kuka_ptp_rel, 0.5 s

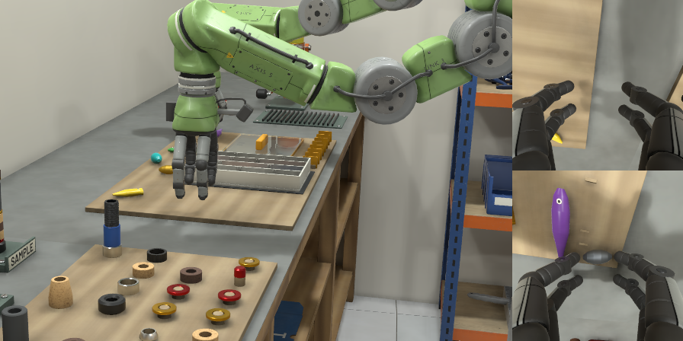R joints 21 52 4 34 144 107 119, 644 -427 825, 2 -5 -100, 100 10 1, 45, tips 18 -31 146, 18 30 147, -18 30 147, -18 -30 147. L joints 5 5 46 63 119 149 24, 543 235 870, 0 0 -100, 0 100 0, 63, tips 18 40 146, 18 -40 146, -18 -39 146, -18 39 146. Torso joints 695. Base. Camera 320 1562 1262, 9 -96 -26, -99 -10 3

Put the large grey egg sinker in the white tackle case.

R: PTP_REL {A1 -0.01, A2 -0.09, A3 0.25, A4 0.12, A5 -0.18, A6 0.37, A7 -0.19}
R: GRIP(19.4)
R: SET_thumb({thumb_x 0.0, thumb_y 5.3, thumb_z -1.0})
R: SET_index({index_x 0.0, index_y -8.6, index_z -2.0})
R: SET_middle({middle_x 0.0, middle_y -9.0, middle_z -2.0})
R: SET_ring({ring_x 0.0, ring_y 9.0, ring_z -2.0})
L: GRIP(63.3)
